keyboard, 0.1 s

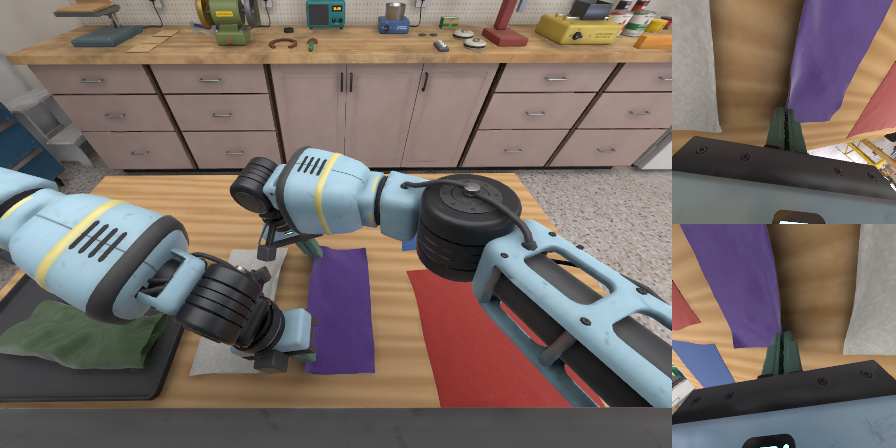R -45 470 329, 39 92 -1, -92 39 1, 3. L -49 472 124, 39 92 -1, 92 -39 -1, 3. Base. Head 0 49. Camera 1357, 0 75 66, 100 0 0

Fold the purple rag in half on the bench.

R> a1 z6 L> a1 z6
